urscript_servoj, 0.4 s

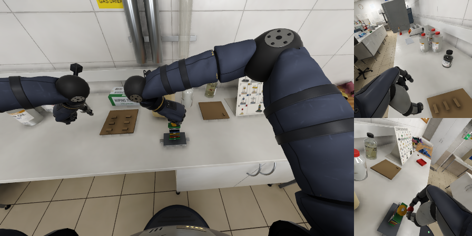R joints 113 -2 -109 92 -79 107 -2, 468 -3 186, 17 1 -98, 4 -100 0, 4, tips 15 32 125, 16 58 125, 7 45 63, -10 43 56, -22 42 51. L joints 129 59 -133 119 -112 99 -19, 497 400 201, 39 7 -92, 17 -98 0, 39, tips 15 -9 124, 15 -84 125, 7 -44 74, -10 -40 66, -21 -39 60. Torso joints 680. Base. Camera 130 -2 561, 68 -2 -73, -3 -100 0
servoj([1.9642, -0.0328, -1.9040, 1.6067, -1.3790, 1.8645, -0.0402]) # right
rq_move(244) # right
set_thumb([0.015, 0.032, 0.125]) # right
set_index([0.016, 0.058, 0.125]) # right
set_middle([0.007, 0.045, 0.063]) # right
set_ring([-0.010, 0.043, 0.056]) # right
set_little([-0.022, 0.042, 0.051]) # right
servoj([2.2598, 1.0234, -2.3290, 2.0706, -1.9485, 1.7239, -0.3369]) # left
rq_move(150) # left
set_thumb([0.015, -0.009, 0.124]) # left
set_index([0.015, -0.084, 0.125]) # left
set_middle([0.007, -0.044, 0.074]) # left
set_ring([-0.010, -0.040, 0.066]) # left
set_little([-0.021, -0.039, 0.060]) # left
set_torso([0.680])
set_base([0.000, 0.000, 0.0000])

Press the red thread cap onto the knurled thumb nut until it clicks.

servoj([1.9120, -0.0342, -1.8735, 1.5455, -1.4471, 1.9098, -0.0905]) # right
rq_move(255) # right
set_thumb([0.016, 0.042, 0.122]) # right
set_index([0.018, 0.048, 0.122]) # right
set_little([-0.021, 0.042, 0.051]) # right
servoj([2.2606, 1.0249, -2.3293, 2.0722, -1.9491, 1.7244, -0.3367]) # left
rq_move(152) # left
set_thumb([0.014, -0.010, 0.124]) # left
set_index([0.015, -0.084, 0.126]) # left
set_base([0.000, 0.000, 0.0002])
